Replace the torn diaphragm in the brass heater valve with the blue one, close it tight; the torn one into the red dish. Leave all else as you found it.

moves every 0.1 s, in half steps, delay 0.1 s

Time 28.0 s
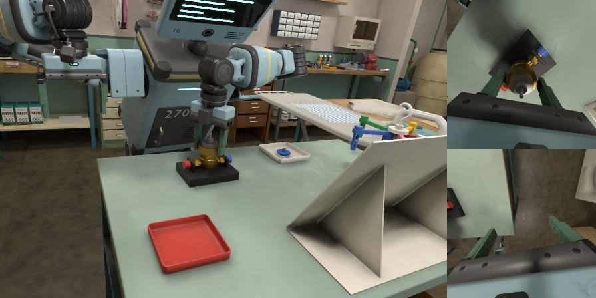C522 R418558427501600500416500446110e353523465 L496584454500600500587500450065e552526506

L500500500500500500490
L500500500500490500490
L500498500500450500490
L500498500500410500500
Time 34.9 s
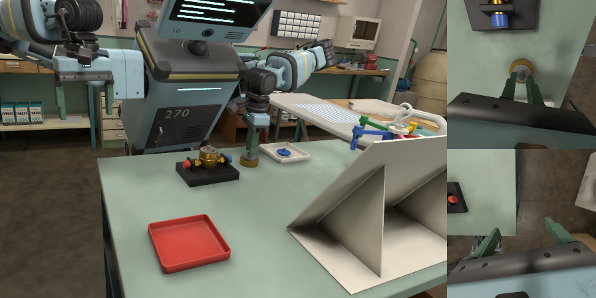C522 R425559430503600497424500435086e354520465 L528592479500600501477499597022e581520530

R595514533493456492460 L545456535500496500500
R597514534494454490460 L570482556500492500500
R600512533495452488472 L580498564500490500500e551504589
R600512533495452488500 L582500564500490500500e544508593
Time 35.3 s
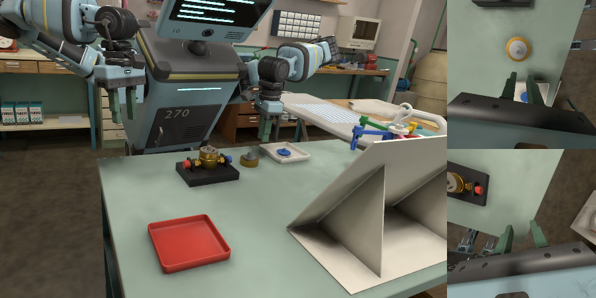C522 R446563437510599494449500414028e364509461 L539584488500600500473500596022e588518542

R597514534496454487500 L580502564500490500500e543520596
R599514535497454487500 L578508563501488498500e544544590
R599512535497456487500 L560520549501492498500e535550568
R599512535499460488500 L538532531500496500500e521538542
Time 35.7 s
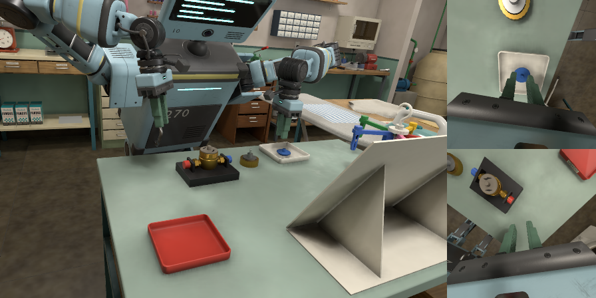C522 R465565444518598496478500402022e378502456 L554585500500600500466500594022e598523563

R595514533500466491500e581494465 L518524514e508516520
R592516532499474493500e579514455 L504510505
R578520524e570526455
R558522519500496496500e555528463
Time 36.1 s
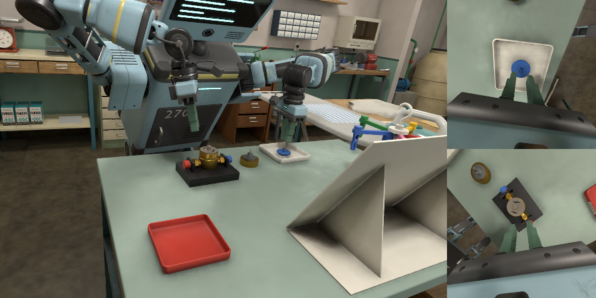C522 R487569452525597501505500400022e396501448 L559590505500600500465500594022e601528569

R531516509e529518479
R510506503e508508493
hold
hold
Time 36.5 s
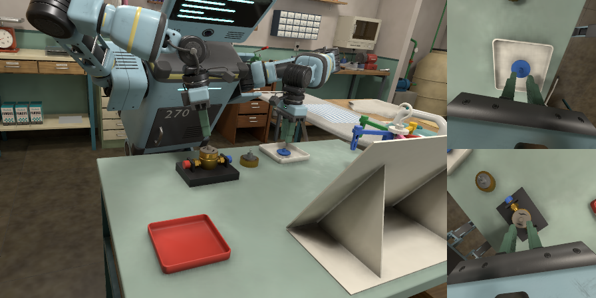C522 R493572454526597501506500400022e403504443 L559590505500600500465500594022e601528569

hold
hold
R507522499e511514488 L501520498
R515542501e524530476 L501540498
R515548501e524528479 L501546498
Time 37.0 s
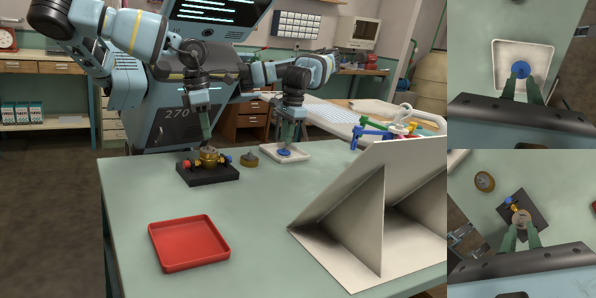C522 R494575454526596501505500400022e404506442 L559593505500600500465500594022e601529569

R511538501e518526482 L500536500
R506520501 L499518502
hold
R500500500 L500500500
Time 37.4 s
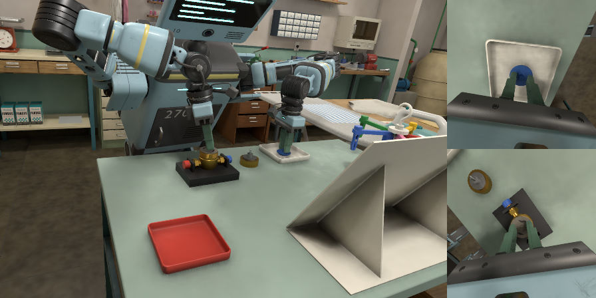C522 R496582455526597501506500400022e408511438 L560599504500600500465500594022e602532567

hold
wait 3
R500500500500500500497 L500500500500498500497
hold
R500500500500500500497 L500500500500500500497
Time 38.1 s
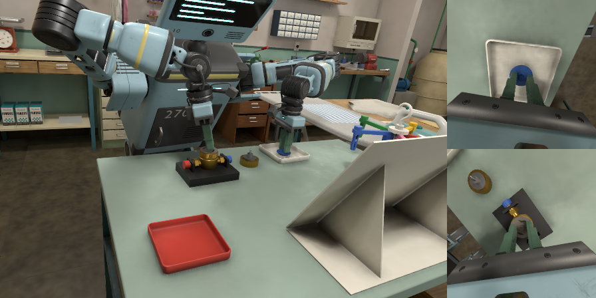C522 R496582455526597501506500400019e408511438 L560599504500600500464500593019e602532567

hold
R500500500500500500497 L500500500500500500497
hold
R500500500500500500497 L500500500500500500497
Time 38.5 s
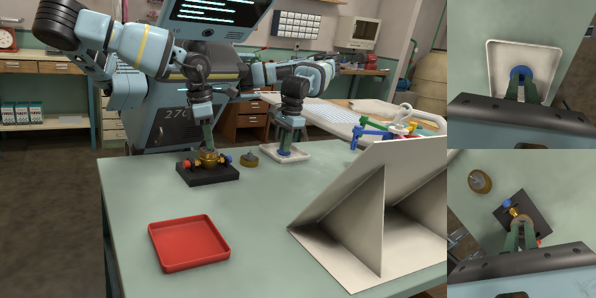C522 R496582455526597501506500400013e408511438 L560599504500600500464500593013e602532567

hold
R500500500500500500497
hold
R498482495 L500482500500500500497
R498450486 L498450499
R494446459 L486428488
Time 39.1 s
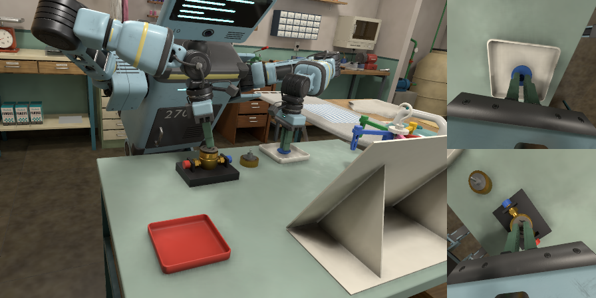C522 R496579454526597501506500400010e407511439 L560596504500600500464500593010e601531567

R490476423 L464428470
R486506396501502498500 L442446452503502499500e470452433
R485516389 L427464440502504501500
R484514391500500496500 L422474437500508500500
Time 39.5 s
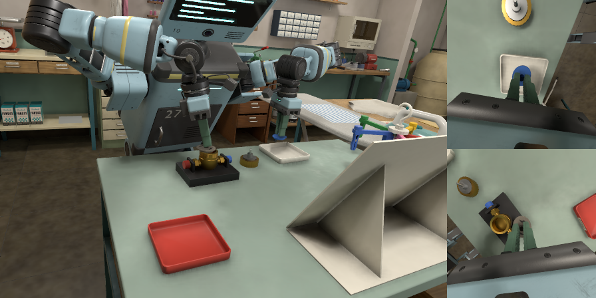C522 R494574436527596502505500400009e403513438 L550582497500600500465500594009e597523560

R485514393 L421478439500508500500
R485514393500500496500e495538484 L419478438500508500500
R485514393500500496500 L420478436499508502500
R485514393498500495500 L422478437499510502500
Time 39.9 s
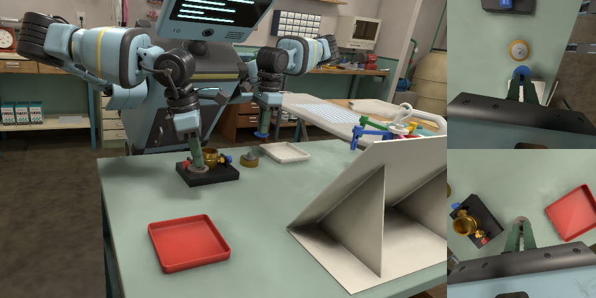C522 R491577413530595503506501400009e400521435 L533577483500600501471499596009e586517540

R487514394 L423478440500510500500e432482431
R485516393499502497500 L421480439498508499500
R485518393 L420484436498508499500
R489524404499500497500 L420490436499508502500
